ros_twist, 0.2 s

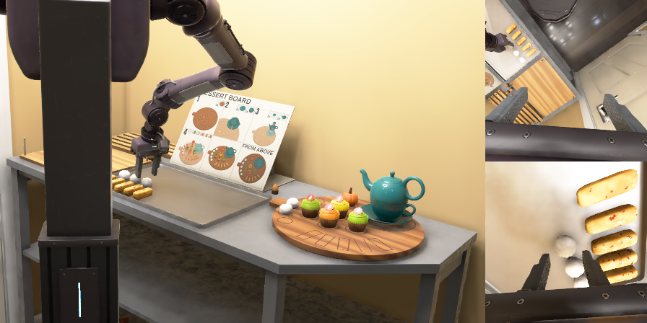R 498 -151 51, 21 11 -97, -46 89 0, 46. L 513 190 591, 0 0 -100, 0 100 0, 110. Base. Camera -1384 -116 665, 94 -17 -29, -16 -99 5

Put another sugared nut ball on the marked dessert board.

right_twist: {linear: {x: 0.001, y: -0.001, z: -0.077}, angular: {x: 0.00, y: 0.00, z: 0.00}}
right_gripper: {position: 0.046}
left_twist: {linear: {x: 0.000, y: 0.000, z: 0.000}, angular: {x: 0.00, y: 0.00, z: 0.00}}
left_gripper: {position: 0.110}
cmd_vel: {linear: {x: 0.000, y: 0.000}, angular: {z: 0.00}}
